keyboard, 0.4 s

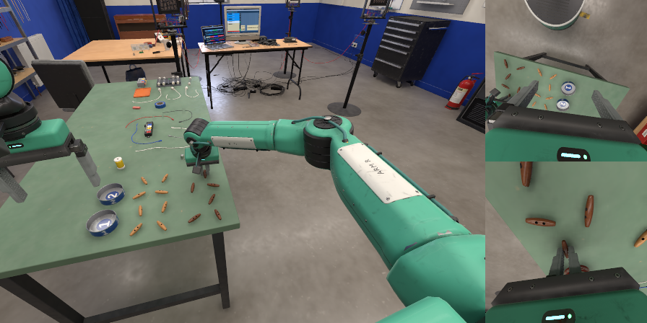R -142 555 628, -5 97 25, -99 -1 -17, 10. L -339 292 288, 0 100 0, -94 0 -33, 110. Camera 573, 0 63 78, 100 0 0

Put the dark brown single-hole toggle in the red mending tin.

R> a9 r47 w29 i1 q2 j3 x10
